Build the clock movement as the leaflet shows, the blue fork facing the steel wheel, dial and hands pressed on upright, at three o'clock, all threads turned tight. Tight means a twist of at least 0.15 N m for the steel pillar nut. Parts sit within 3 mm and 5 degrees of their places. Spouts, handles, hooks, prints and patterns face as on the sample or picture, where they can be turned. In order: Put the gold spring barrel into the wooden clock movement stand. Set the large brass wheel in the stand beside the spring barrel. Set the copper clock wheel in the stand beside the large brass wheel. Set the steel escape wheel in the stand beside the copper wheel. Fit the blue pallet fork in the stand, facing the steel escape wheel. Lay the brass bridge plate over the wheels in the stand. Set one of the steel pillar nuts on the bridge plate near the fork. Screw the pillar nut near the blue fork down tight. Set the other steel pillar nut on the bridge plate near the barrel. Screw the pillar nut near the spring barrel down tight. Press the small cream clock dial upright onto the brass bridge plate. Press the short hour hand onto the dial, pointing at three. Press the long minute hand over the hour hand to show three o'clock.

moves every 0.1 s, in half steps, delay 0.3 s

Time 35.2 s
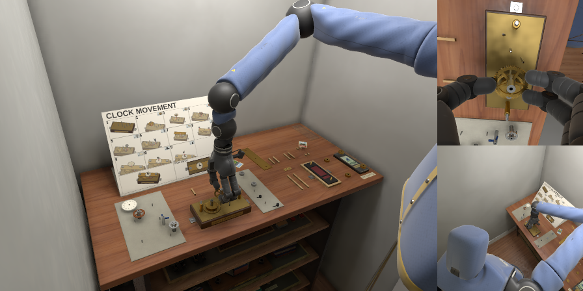C532 R506671445500600500546500411037t500469659i515529659m485528659e572536512

R501508497
hold
hold
Rt500502499i500499500m500499500
Rt500500499i500499500m500499500
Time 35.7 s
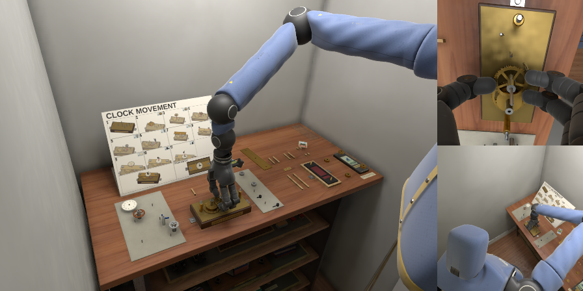C532 R506679445500600501546500411037t500469658i515529659m485528659e571541511

Rt500498500i500502500m500502500
Rt500497500i500503500m500503500
Rt500496501i500505501m500505500
Rt500495502i500505502m500505502
Rm500504502
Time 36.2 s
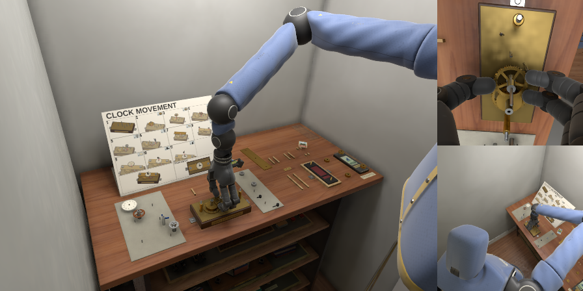C532 R506679445500600501546501411039t500468658i515530660m485529659e571541512

hold
hold
hold
R501484497t500502499i500499500
R498468496t500504498i500498499m500498499
R481452494500498500500t500501499i500499500m500499500
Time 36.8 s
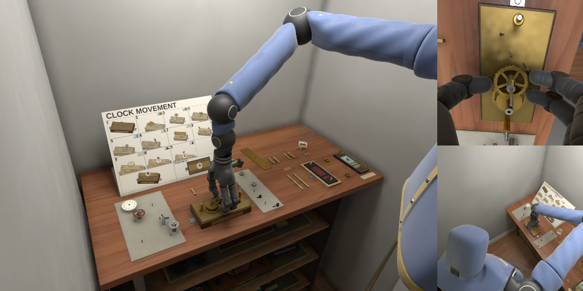C532 R506679445500600501546501411050t500463660i515535661m485535661e571541512

R460448492t500502499i500498499m500498499
R426458485500496500500t500504499i500496499m500496499e456474464
R398472479500494500500t500505499
R384486478502494499500t500498500i500501499m500501499
R381494480500492500500i500502500m500502500
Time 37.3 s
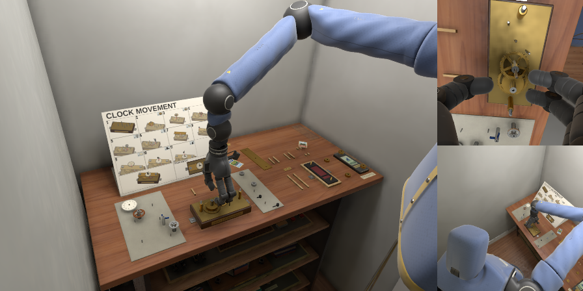C532 R500670444500600500547500412045t500466658i515533661m485533661e570536511

R381498480501492502500
R383498481501494502500e429508427
R382496479501494502500e427508414
R382500479502494504500
R391518479502494504500
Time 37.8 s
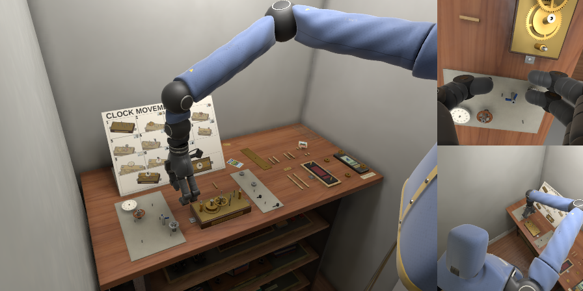C532 R469668439501600500553499415045t500465658i515533660m485533660e552535494

R402528482501494502500
R427540487501496502500
R452540491502498504500
R476530497502498504500
R492518498
